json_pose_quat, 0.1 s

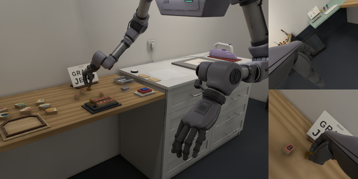R 179 -653 41, 0 0 -100, 22 -98 0, 9, tips 15 32 124, 21 56 125, 5 57 126, -11 40 66, -27 38 59. L 346 327 166, 0 0 -100, -100 0 0, 96, tips 15 12 123, 26 -105 124, 5 -106 125, -16 -106 122, -40 -102 103. Base. Camera 829 673 544, -58 -74 -35, -79 61 1
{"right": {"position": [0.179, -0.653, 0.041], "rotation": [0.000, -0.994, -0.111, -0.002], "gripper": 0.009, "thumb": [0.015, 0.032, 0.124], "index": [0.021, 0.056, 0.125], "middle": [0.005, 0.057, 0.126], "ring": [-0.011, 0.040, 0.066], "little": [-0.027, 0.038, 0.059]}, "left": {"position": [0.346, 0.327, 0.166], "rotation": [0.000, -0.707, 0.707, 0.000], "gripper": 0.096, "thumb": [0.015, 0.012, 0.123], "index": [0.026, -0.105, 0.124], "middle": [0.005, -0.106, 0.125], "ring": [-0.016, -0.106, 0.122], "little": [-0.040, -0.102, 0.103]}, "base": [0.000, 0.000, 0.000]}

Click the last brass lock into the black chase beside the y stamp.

{"right": {"position": [0.179, -0.653, 0.044], "gripper": 0.000, "thumb": [0.016, 0.045, 0.120], "index": [0.020, 0.048, 0.123], "middle": [0.005, 0.052, 0.122], "ring": [-0.011, 0.040, 0.063], "little": [-0.027, 0.038, 0.056]}}
